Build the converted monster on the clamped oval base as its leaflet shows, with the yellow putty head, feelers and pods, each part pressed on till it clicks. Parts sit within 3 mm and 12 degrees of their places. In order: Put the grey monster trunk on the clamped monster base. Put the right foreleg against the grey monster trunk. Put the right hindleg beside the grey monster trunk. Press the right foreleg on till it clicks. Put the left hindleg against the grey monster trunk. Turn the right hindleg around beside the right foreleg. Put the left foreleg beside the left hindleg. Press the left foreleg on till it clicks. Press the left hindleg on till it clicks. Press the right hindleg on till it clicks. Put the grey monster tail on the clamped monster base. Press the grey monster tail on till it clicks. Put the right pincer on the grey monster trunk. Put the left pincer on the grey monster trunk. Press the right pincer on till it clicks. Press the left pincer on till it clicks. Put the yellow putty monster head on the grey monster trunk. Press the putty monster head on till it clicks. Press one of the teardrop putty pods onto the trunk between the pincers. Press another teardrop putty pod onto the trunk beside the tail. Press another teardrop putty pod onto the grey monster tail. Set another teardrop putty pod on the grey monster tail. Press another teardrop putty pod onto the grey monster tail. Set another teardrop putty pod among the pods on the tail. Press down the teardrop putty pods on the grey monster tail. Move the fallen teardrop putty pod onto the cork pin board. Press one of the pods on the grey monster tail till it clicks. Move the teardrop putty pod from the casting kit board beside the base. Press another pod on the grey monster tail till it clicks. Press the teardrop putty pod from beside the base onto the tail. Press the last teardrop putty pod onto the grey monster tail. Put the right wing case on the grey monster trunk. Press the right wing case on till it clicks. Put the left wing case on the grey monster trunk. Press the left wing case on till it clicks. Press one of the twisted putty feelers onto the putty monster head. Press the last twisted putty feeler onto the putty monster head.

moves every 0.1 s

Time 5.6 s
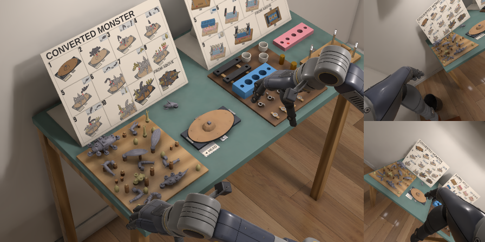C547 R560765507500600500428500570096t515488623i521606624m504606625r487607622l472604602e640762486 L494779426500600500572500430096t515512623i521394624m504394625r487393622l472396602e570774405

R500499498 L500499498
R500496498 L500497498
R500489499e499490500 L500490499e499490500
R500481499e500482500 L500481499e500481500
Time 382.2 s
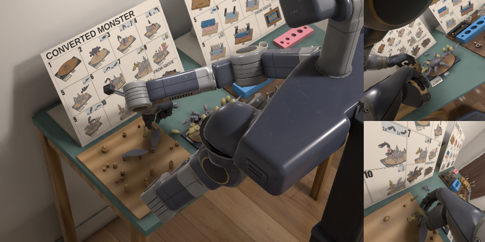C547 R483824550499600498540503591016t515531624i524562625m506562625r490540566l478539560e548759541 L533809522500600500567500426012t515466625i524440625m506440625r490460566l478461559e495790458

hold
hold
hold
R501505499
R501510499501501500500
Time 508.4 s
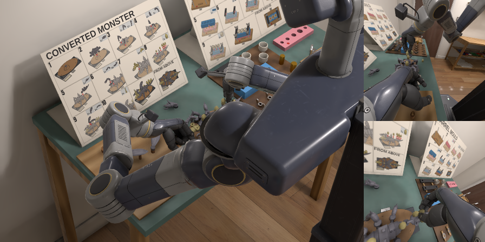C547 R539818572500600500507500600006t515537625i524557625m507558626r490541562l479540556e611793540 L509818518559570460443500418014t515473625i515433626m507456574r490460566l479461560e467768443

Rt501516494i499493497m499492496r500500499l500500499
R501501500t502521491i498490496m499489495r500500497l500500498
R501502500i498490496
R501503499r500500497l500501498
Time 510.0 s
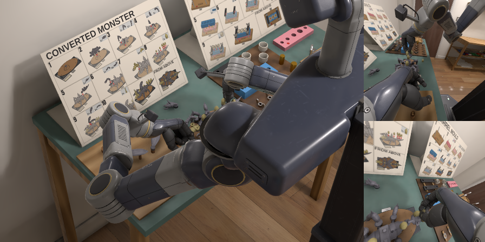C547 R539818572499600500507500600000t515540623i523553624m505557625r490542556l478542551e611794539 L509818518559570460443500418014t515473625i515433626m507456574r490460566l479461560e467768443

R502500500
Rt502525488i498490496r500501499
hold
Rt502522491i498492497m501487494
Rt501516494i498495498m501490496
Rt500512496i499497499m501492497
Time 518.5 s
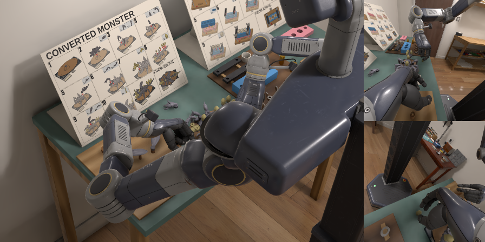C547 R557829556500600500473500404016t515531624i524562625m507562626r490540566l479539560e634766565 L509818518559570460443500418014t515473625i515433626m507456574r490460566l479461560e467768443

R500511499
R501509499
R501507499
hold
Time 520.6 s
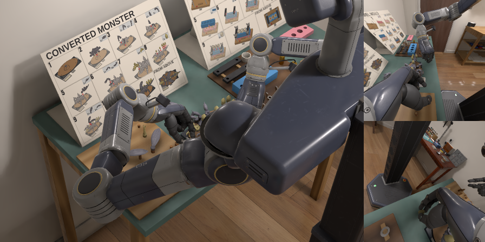C547 R557827555500600500473500404006t515535624i524556625m506557626r490540563l478539557e634767565 L508805518546582468454491412014t515473625i515433626m507456574r490460566l479461560e462760437

R500466499e502485510 L496498498505483525500
R493460503500497499500e491484515 L496498498507482525500
R480460511500493499500e473480523 L497498498508481524500
R468470517500489500500e457480526 L497498498509482521500e498490491
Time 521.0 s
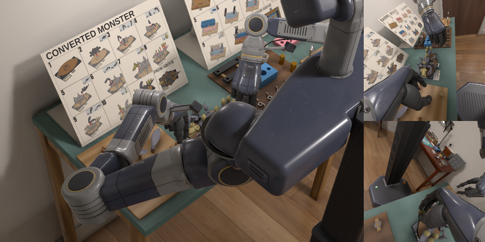C547 R551811559500600500480500402006t515535624i524556625m506557626r490540563l478539557e629759571 L505805518519597486484489402014t515473625i515433626m507456574r490460566l479461560e458749429

R461486520500486500500e447484522 L497499499509484518500
R466500517500488500500e452491513 L497500499508487515500
R480509510500493500500e470497505 L498501500507490511500
R493513504500497500500 L500502499504494506500
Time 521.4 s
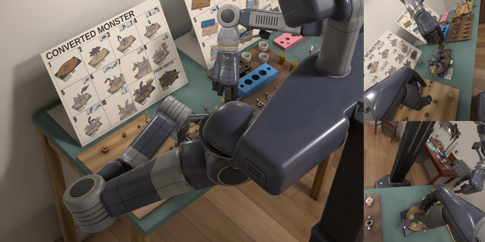C547 R539812565501600500494500400006t515535624i524556625m506557626r490540563l478539557e611755577 L503805519502600499503499400014t515473625i515433626m507456574r490460566l479461560e459753427

R499514500
R501510499
R501505499 L500500500500500501500
Rt499503500i500499500m500497499r500501499
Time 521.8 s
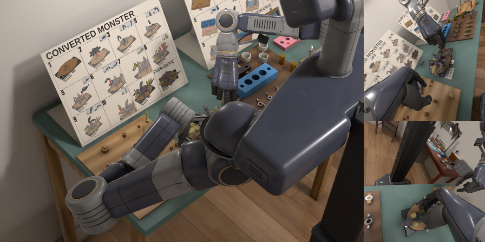C547 R539815565501600500495500400006t515535624i524556625m506557626r490540563l478539557e610757577 L503805519500600499504499400014t515473625i515433626m507456574r490460566l479461560e460754427

hold
hold
L505494501500497501500
L511489503498494502500
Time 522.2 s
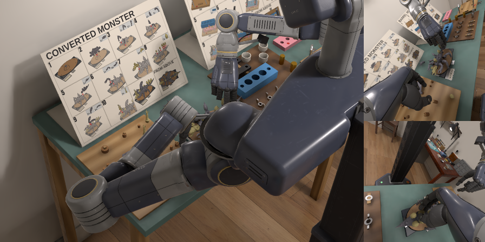C547 R539815565501600500495500400006t515535625i524556625m506557626r490541562l478539556e610757577 L504804519499600499507499400014t515473625i515433626m507456574r490460566l479461560e460755428

L521492508496488504500
L530497513495482506500
L536499516495478507500e525525580
L539500516495477509500
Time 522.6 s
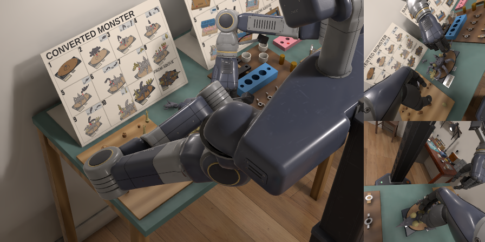C547 R539815565501600500495500400006t515535625i524556625m506557626r490541562l478539556e610757577 L517802525493599491534494406014t515473625i515433626m507456574r490460566l479461560e465762454

L540500515495476510500
L540500515496476511500e552500577
L540501514496478511500e547471576
L537501513497479511500e544443573
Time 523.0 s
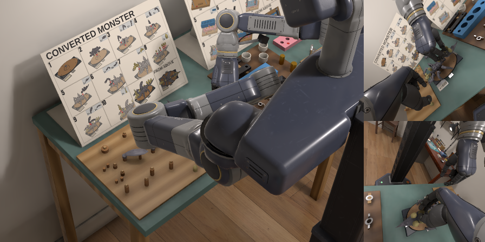C547 R539815565501600500495500400006t515535625i524556625m506557626r490541562l478539556e610757577 L533803531482596479564496423014t515473625i515433626m507456574r490460566l479461560e485761488

L534499513498480511500e551438561
L534506514499480510500e559457543
L535519513499480510500e567482528
L525528508499485508500e556493516
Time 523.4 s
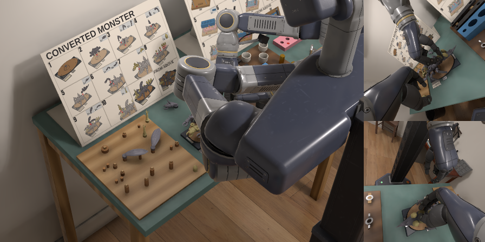C547 R539815565501600500495500400006t515535625i524556625m506557626r490541562l478539556e610757577 L546807536475592472582505443014t515473625i515433626m507456574r490460566l479461560e511742509

L512532503500493504500e534496507
L502528501e517497503
L499520499e508501501
L499510499
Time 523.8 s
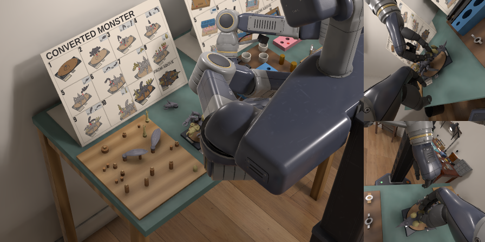C547 R539815565501600500495500400006t515535625i524556625m506557626r490541562l478539556e609757577 L549819538473591470586508449014t515473625i515433626m507456574r490460566l479461560e521741511

L500504499
Rt501503499
hold
hold
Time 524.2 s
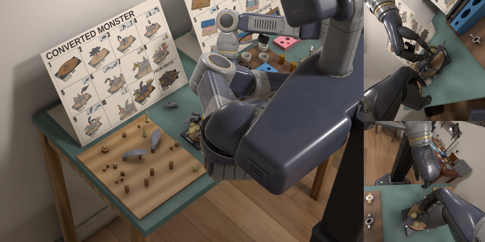C547 R539815565501600500495500400006t516535625i524556625m506557626r490541562l478539556e610757577 L549819538473592470585508449014t515473625i515433626m507456574r490460566l479461560e521742511

hold
L499499498
hold
hold
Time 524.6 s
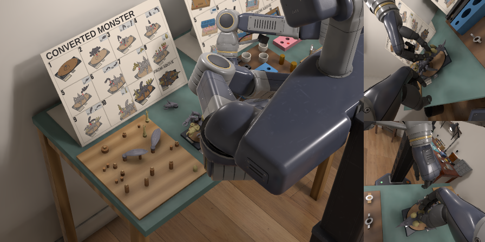C547 R539815565501600500495500400006t516535625i524556625m506557626r490541562l478539556e610757577 L549819538473592470585508449014t515473625i515433626m507456574r490460566l479461560e521742511

R500499499500500501500
R500499499500500502500
hold
R500500498501500501500
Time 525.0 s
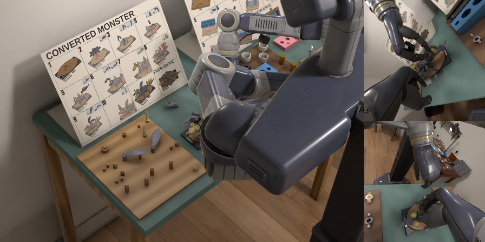C547 R539815565499600500495500400006t516535625i524556625m506557626r490541562l478539556e610757577 L549819538473592470585508449014t515473625i515433626m507456574r490460566l479461560e521742511

R500500498501500502500
R501500498
R501501498500500501500
R500502498
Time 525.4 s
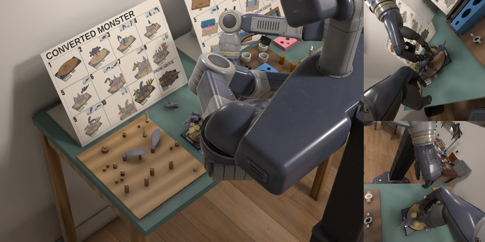C547 R539816565497600500495500400006t516535625i524556625m506557626r490541562l478539556e612758576 L549819538473592470585508449014t515473625i515433626m507456574r490460566l479461560e521742511

R500502499
R500503499
R500503499
R500502498
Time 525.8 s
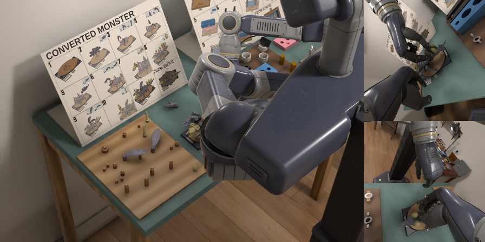C547 R539817565497600500495500400006t516535625i524556625m506557626r490541562l478539556e611758576 L549819538473592470585508449014t515473625i515433626m507456574r490460566l479461560e521742511

R500501498t499503499
hold
R500501499
hold
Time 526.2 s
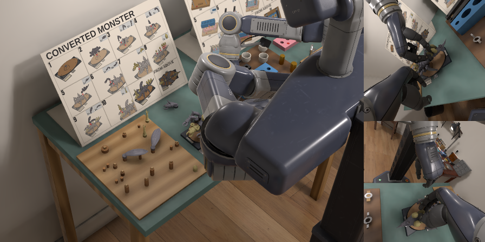C547 R539817565497600500495500400006t515535624i524556625m506556625r490541562l478539556e612759576 L549819538473592470585508449014t515473625i515433626m507456574r490460566l479461560e521742511

Rt499502499m500499499
Rt500501500
Rt500499500i500501500m500501500
Rt500498500i500503500m500502500
